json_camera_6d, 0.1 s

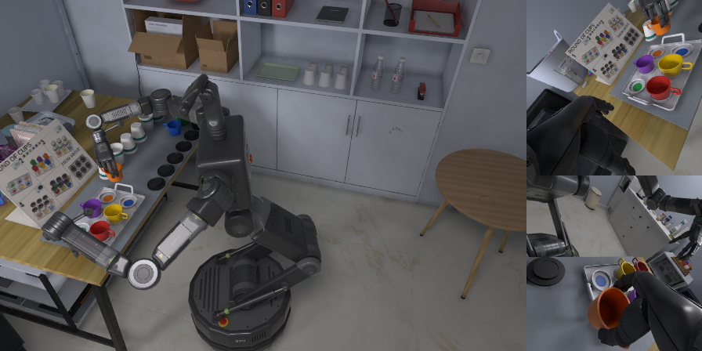R -667 -26 1880, 2 75 66, 41 60 -69, 65, tips 15 7 124, 24 86 125, 6 87 125, -10 43 56, -22 41 51. L -686 243 1488, 1 75 67, 68 48 -55, 96, tips 15 12 123, 21 -106 124, 4 -106 125, -13 -107 122, -28 -104 102. Base. Camera 2094, -1 -75 -66
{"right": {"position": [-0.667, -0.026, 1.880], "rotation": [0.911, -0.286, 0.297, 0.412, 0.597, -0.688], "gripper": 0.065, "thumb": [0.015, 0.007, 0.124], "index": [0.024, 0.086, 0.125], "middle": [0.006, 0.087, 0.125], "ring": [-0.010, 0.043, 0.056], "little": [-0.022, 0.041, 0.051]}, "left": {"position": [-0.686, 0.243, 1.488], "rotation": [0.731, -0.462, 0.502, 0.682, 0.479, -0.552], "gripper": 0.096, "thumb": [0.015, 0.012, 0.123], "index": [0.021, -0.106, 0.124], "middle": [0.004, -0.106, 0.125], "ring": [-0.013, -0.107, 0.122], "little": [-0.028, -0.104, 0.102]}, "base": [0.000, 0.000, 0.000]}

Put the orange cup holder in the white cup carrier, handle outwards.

{"right": {"position": [-0.691, 0.008, 1.847], "rotation": [0.907, -0.286, 0.307, 0.420, 0.601, -0.680], "gripper": 0.050, "thumb": [0.015, 0.012, 0.124], "index": [0.024, 0.085, 0.125], "middle": [0.006, 0.084, 0.125], "ring": [-0.010, 0.042, 0.059], "little": [-0.021, 0.040, 0.053]}, "left": {"position": [-0.686, 0.244, 1.488], "rotation": [0.731, -0.463, 0.501, 0.682, 0.480, -0.552], "gripper": 0.096, "thumb": [0.015, 0.012, 0.123], "index": [0.021, -0.106, 0.124], "middle": [0.004, -0.106, 0.125], "ring": [-0.013, -0.107, 0.122], "little": [-0.028, -0.104, 0.102]}, "base": [0.000, 0.000, 0.000]}
